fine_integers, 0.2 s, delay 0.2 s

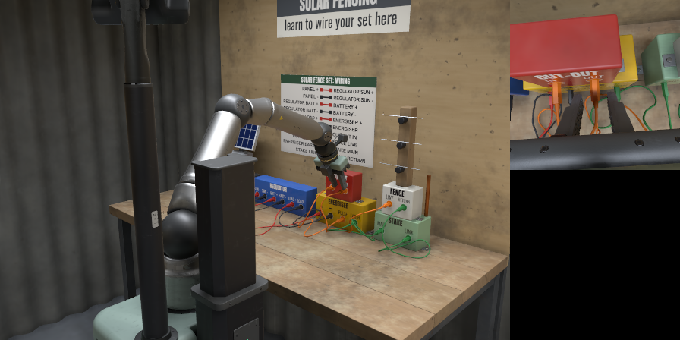R 120 -715 178, 0 -49 -87, -100 -1 0, 31. Base. Camera -844 588 630, 71 -66 -24, -68 -73 -1
11981,-71543,17829,19392,-19257,5085,3052,0,0,0

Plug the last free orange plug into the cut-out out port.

11971,-63700,21700,19414,-19273,5068,3051,14,-4,0
